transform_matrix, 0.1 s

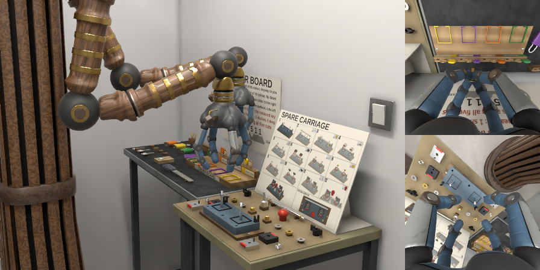R 374 -304 184, 0 0 -100, 10 100 0, 78, tips 0 -49 179, 49 0 179, 0 48 179, -48 0 179. L 662 76 168, 4 1 -100, -70 71 -2, 3, tips 0 11 178, 11 0 178, 0 -12 178, -11 -1 178. Base. Camera -354 -1538 598, 46 86 -23, 88 -47 0
right matrix: -0.995 0.098 0.000 0.374 0.098 0.995 0.000 -0.304 0.000 0.000 -1.000 0.184; gripper: 0.078; thumb: 0.000 -0.049 0.179; index: 0.049 0.000 0.179; middle: 0.000 0.048 0.179; ring: -0.048 0.000 0.179
left matrix: -0.713 -0.700 0.036 0.662 -0.700 0.714 0.008 0.076 -0.031 -0.019 -0.999 0.168; gripper: 0.003; thumb: 0.000 0.011 0.178; index: 0.011 0.000 0.178; middle: 0.000 -0.012 0.178; ring: -0.011 -0.001 0.178
base: 0.000 0.000 0.000

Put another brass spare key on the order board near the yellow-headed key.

right middle: 0.000 0.049 0.179
left matrix: -0.713 -0.701 0.025 0.658 -0.701 0.713 0.004 0.043 -0.020 -0.014 -1.000 0.147; gripper: 0.000; thumb: 0.000 -0.003 0.170; index: -0.007 -0.002 0.166; middle: 0.001 0.008 0.165; ring: 0.009 0.004 0.165
